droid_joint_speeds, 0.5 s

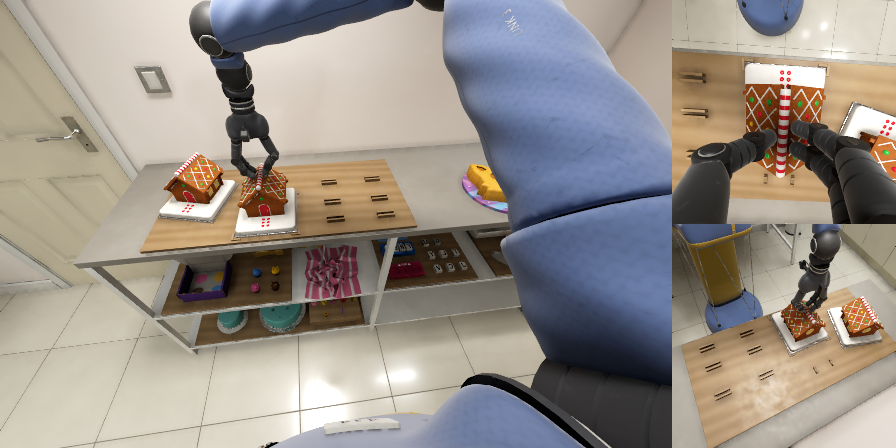R joints 116 11 -116 85 -72 29 80, 833 37 180, -3 1 -100, 14 99 1, 17, tips 0 -21 176, 15 18 179, -15 18 178. Torso joints 657. Base. Camera 137 -24 615, 67 -18 -72, -26 -97 0

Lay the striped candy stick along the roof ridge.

[0.29, -0.02, -0.06, 0.06, 0.01, 0.27, 0.05, 0.50, 0.000, -0.052, 0.000, 0.000, 0.053, -0.001, 0.000, 0.053, 0.000, -0.001, 0.000, 0.000, 0.000]
